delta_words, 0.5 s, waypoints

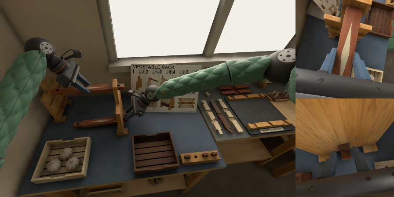R -101 640 486, -67 74 -9, -14 -1 99, 36. L -260 419 462, 49 87 8, 15 0 -99, 37. Camera 711, 2 72 69, 100 -2 0

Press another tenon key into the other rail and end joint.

R right 157 up 32 near 46 tipaway 8 ccw 30 tipright 8 L up 1 tipaway 0 close 37
